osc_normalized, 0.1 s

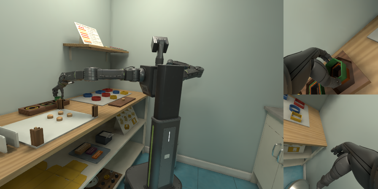R 406 -286 226, 0 0 -100, 100 0 0, 81, tips 13 -10 103, 18 89 104, 3 90 105, -11 90 102, -24 88 86. L 420 730 71, 1 1 -100, -73 -69 -1, 55, tips 13 -6 104, 20 -74 105, 5 -74 105, -9 -35 47, -18 -35 43. Base. Camera -983 678 406, 87 -45 -22, -45 -89 6

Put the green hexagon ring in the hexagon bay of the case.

[0.000, 0.000, 0.000, 0.000, 0.000, 0.000, -1.00, 0.000, 0.000, 0.000, 0.000, 0.000, 0.000, 0.000, 0.000, 0.000, 0.000, 0.000, 0.000, 0.000, 0.000, 0.000, 0.000, 0.002, -0.014, 0.000, 0.000, 0.000, 0.00, 0.000, 0.000, 0.000, 0.000, 0.000, 0.000, 0.000, 0.000, 0.000, 0.000, 0.000, 0.000, 0.000, 0.000, 0.000, 0.000, 0.000, 0.000]
